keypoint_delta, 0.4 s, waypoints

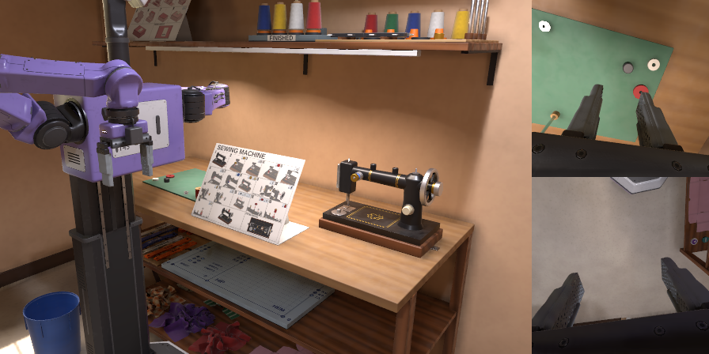R -312 290 972, 0 100 0, 63 0 78, 94. L -457 433 2002, -2 100 -2, -78 0 62, 42. Base. Camera 1445, 0 29 96, 100 -1 0

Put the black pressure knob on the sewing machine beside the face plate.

R502501498499499501499499501 L502499499499500500499501500 B474500500
